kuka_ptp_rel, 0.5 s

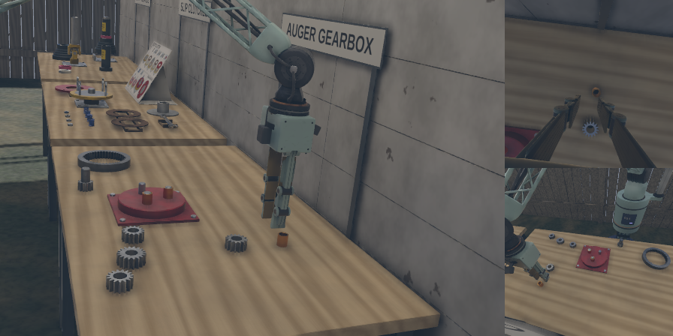R joints 28 58 66 0 57 -28, 899 -452 75, -2 1 -100, 0 -100 -1, 46. Torso joints 105. Camera 393 -1559 546, 35 89 -29, 93 -34 10

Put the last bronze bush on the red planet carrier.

PTP_REL {A1 0.24, A2 2.16, A3 -4.43, A4 0.00, A5 2.29, A6 -0.24}
